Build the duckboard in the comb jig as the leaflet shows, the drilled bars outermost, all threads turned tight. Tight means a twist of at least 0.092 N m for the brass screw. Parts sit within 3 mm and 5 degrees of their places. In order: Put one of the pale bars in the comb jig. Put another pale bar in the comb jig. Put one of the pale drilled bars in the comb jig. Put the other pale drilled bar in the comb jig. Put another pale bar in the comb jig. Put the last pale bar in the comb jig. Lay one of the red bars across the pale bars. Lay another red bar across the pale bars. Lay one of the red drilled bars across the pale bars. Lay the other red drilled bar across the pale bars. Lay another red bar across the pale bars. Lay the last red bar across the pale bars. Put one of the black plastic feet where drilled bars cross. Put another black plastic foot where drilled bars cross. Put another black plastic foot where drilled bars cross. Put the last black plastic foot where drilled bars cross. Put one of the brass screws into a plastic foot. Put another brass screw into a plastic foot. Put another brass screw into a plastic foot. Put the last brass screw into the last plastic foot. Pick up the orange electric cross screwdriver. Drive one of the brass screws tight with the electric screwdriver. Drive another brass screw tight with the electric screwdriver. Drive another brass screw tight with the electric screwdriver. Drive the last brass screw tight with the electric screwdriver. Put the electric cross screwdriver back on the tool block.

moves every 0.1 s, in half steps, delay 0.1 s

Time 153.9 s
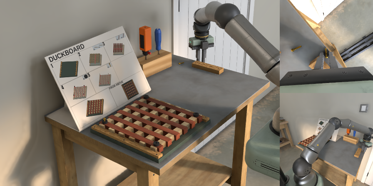C528 R566726750500600500596500529009e579640665

hold
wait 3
R499480498
R498460490497500499500e498486486
R493458451490504497500
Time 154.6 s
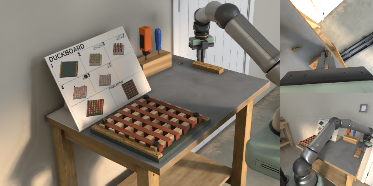C528 R566723750500600500596500529008e579638663

R487470410481508495500
R485478383473510492500
R483486373466512490500
R481490369462514492500e488480460
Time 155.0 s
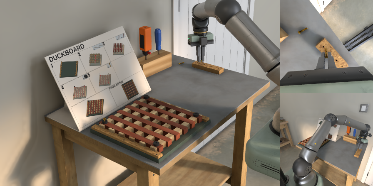C528 R563717726504598481598500522008e577630653

R482488367460514492500e489482463
R482488367457514494500e494482470
R480486368455516495500e498484475
R481486368452516494500e499486477
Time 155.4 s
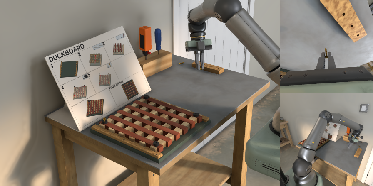C528 R559714700505589455599501512008e575626645

R478484366453516496500e502488478
R479484368452516498500e504486479
R477482369452516500500e502486480
R478482371453518502500e502486480
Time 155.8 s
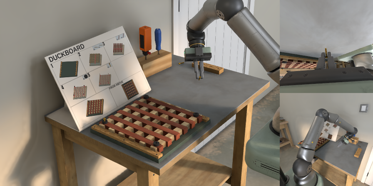C528 R555711671500568427600500500008e576622640

R478482371453516502500
R476480374456516503500
R476482374458516504500e514484486
R477482375461514505500e517482489
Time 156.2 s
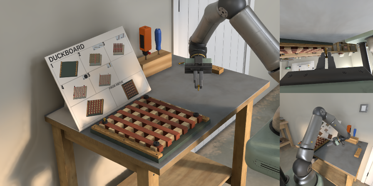C528 R550707643489541409599500488008e578619635

R478482377464512506500
R478486382468512507500
R480494394474510504500
R487510430484506502500
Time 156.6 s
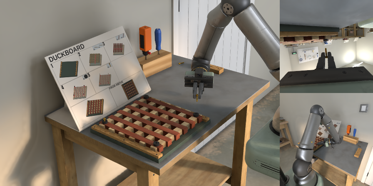C528 R545703617479516403598500479008e578617631

R493526466492504501500
R497520488496502502500
R501508497
hold
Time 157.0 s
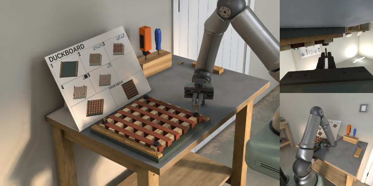C528 R544707610477510403597500477008e575620631

hold
hold
R500504500
R500508500
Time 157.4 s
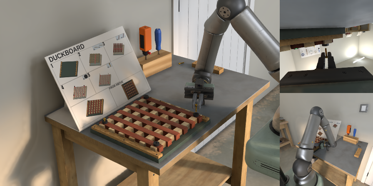C528 R544708610477510403597500477008e575620632

R500512500
R500512500
R499510498
R499508498
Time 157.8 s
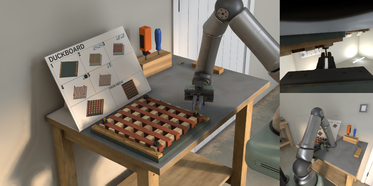C528 R544710610477510403597500477008e573622633

R500508500
R500510500
R500510500
R500506500
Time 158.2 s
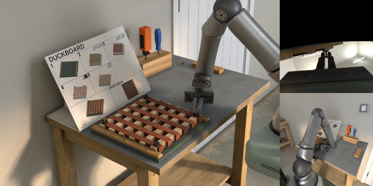C528 R544712610477510403597500477008e572623633

hold
hold
R500500500500500500512
hold
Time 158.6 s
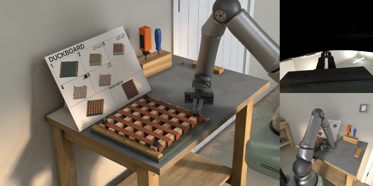C528 R544712609477510403597500477020e572623633

hold
R500498500
R500496500
R500478500
R499456503502500499503
